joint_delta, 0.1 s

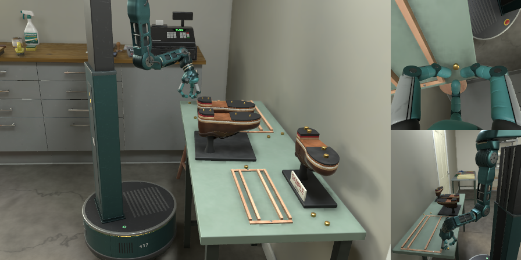R joints -23 -2 99 -40 -94 -96, 372 49 35, 0 0 -100, -43 90 0, 20, tips 0 -19 137, 16 9 137, -16 9 137. Torso joints 778. Base. Camera -408 -1746 657, 38 84 -39, 91 -40 3

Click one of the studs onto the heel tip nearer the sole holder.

R497501454497534531499t500500501i500500500m500500500 B500500500
